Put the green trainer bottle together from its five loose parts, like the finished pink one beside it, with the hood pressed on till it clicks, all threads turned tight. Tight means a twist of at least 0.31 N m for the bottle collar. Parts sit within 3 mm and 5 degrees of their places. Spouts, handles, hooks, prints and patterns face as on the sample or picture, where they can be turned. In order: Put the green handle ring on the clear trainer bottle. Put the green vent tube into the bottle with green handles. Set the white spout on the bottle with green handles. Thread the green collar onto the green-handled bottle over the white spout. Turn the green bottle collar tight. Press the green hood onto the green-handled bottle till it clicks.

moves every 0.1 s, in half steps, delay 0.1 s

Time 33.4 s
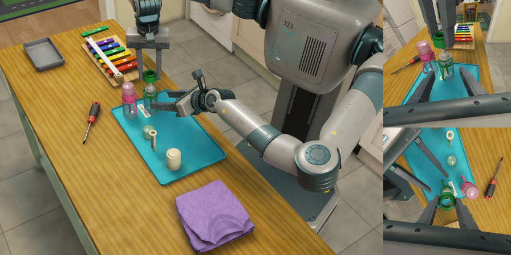C545 R475708515500600500400500499045e453656595 L484724507434550556565500576068e583683405

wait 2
R503516499499488502500 L495510506
R503536499499478502500 L484524515
R503550499499474502500 L471536524
R503552499498476499500 L464540530497500501500
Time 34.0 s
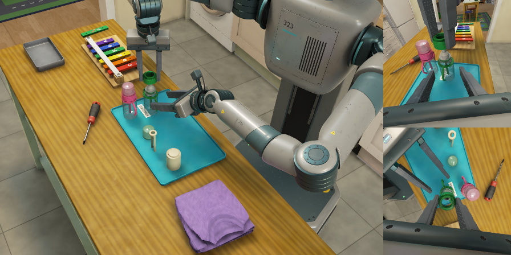C545 R475710515500600500400500494045e453657595 L483726508434550556565500576068e582684406

R503544499498484499500 L461538533
R504536500 L463532534
R504530500 L470524528
R503526499 L477516521500500500487
